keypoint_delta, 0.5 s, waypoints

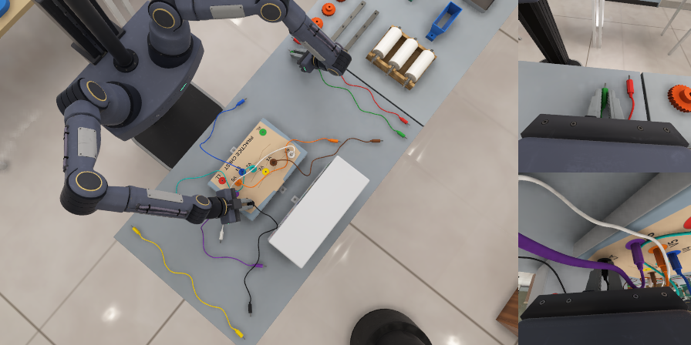R -46 1210 75, 65 75 12, -19 1 98, 11. L 131 1255 658, -59 64 49, 63 -1 77, 11. Base. Camera 2131, -1 99 15, 100 1 0

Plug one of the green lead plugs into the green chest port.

R501499499502503486496502516 L486470487495502490508502507 B500500500
